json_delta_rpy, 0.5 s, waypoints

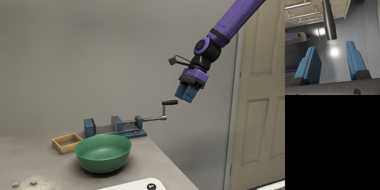R 748 169 1019, 0 48 -88, 100 -1 0, 42. Camera 129 556 1176, 92 -34 -21, -34 -94 0

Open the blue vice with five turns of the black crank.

{"arm": {"position": {"x": 2.6, "y": 44.2, "z": -27.5}, "rotation": {"roll": 11.1, "pitch": -0.1, "yaw": 0.2}}}
